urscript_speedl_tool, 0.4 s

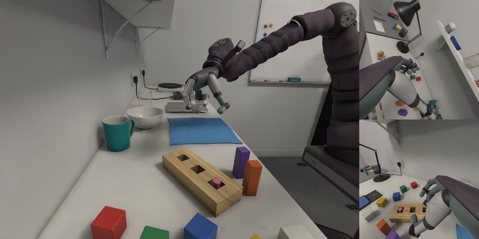R 79 140 427, 16 75 -64, -93 -10 -35, 32, tips 15 8 126, 15 76 126, 7 35 80, -9 32 70, -22 31 63. L 276 -87 228, -85 21 48, 38 -38 84, 114, tips 15 24 137, 21 -109 141, 4 -109 141, -13 -110 136, -28 -111 118. Camera 298, 1 35 94, 100 -3 0

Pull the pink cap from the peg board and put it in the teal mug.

speedl(in_tool([-0.004, 0.026, 0.174, 0.45, -0.17, -0.27]), a=5) # right
rq_move(183) # right
set_thumb([0.000, 0.000, 0.000]) # right
set_index([0.000, 0.000, 0.000]) # right
set_middle([0.000, 0.000, 0.000]) # right
set_ring([0.000, 0.000, 0.000]) # right
set_little([0.000, 0.000, 0.000]) # right
speedl(in_tool([0.000, -0.001, 0.000, 0.00, 0.00, 0.00]), a=5) # left
rq_move(0) # left
set_thumb([0.000, 0.000, 0.000]) # left
set_index([0.000, 0.000, 0.000]) # left
set_middle([0.000, 0.000, 0.000]) # left
set_ring([0.000, 0.000, 0.000]) # left
set_little([0.000, 0.000, 0.000]) # left
